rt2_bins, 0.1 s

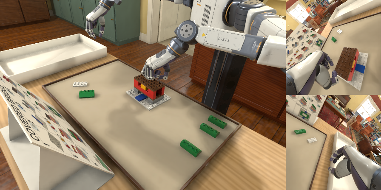R 637 -138 180, 0 -1 -100, 98 21 0, 17, tips 15 30 124, 24 63 125, 7 63 125, -10 40 66, -21 39 60. L 469 258 117, -1 1 -100, -96 29 1, 9, tips 17 -29 106, 18 -63 108, 6 -43 74, -10 -40 66, -22 -39 60. Base. Camera 729 860 519, -27 -76 -59, -95 31 3

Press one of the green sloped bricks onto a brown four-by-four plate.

0 128 128 128 128 128 128 209 128 128 128 128 128 128 128 128 128 128 128 128 128 128 128 128 139 128 128 128 104 238 128 125 127 129 130 126 128 128 126 128 128 126 129 129 127 128 128 128
